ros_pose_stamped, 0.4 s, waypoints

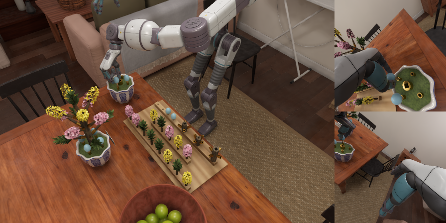R 469 -504 1114, 0 0 -100, 100 0 0, 119, tips 21 -14 152, 30 130 154, 6 130 155. L 735 -69 956, -12 23 -97, -98 -19 7, 14, tips 22 -33 153, 23 -79 155, 9 -54 84. Base. Camera 1184 900 1866, -42 -50 -76, -75 66 -1
right_pose: {position: {x: 0.4686, y: -0.5041, z: 1.1142}, orientation: {x: -0.707, y: -0.707, z: 0.001, w: 0.001}}
right_gripper: {position: 0.1190}
right_thumb: {thumb_x: 0.0213, thumb_y: -0.0136, thumb_z: 0.1519}
right_index: {index_x: 0.0300, index_y: 0.1296, index_z: 0.1536}
right_middle: {middle_x: 0.0057, middle_y: 0.1303, middle_z: 0.1545}
left_pose: {position: {x: 0.7353, y: -0.0693, z: 0.9562}, orientation: {x: -0.761, y: 0.635, z: 0.120, w: 0.053}}
left_gripper: {position: 0.0135}
left_thumb: {thumb_x: 0.0216, thumb_y: -0.0326, thumb_z: 0.1529}
left_index: {index_x: 0.0233, index_y: -0.0786, index_z: 0.1550}
left_middle: {middle_x: 0.0089, middle_y: -0.0544, middle_z: 0.0836}
base: {forward: 0.0000, left: 0.0000, turn_left: 0.000}

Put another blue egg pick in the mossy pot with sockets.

right_pose: {position: {x: 0.4684, y: -0.5040, z: 1.1143}, orientation: {x: -0.707, y: -0.707, z: 0.001, w: 0.001}}
left_pose: {position: {x: 0.7355, y: -0.0689, z: 0.9427}, orientation: {x: -0.761, y: 0.635, z: 0.120, w: 0.053}}
left_gripper: {position: 0.0000}
left_thumb: {thumb_x: 0.0224, thumb_y: -0.0378, thumb_z: 0.1522}
left_index: {index_x: 0.0243, index_y: -0.0735, index_z: 0.1537}
left_middle: {middle_x: 0.0088, middle_y: -0.0540, middle_z: 0.0839}
base: {forward: 0.0000, left: 0.0002, turn_left: 0.000}
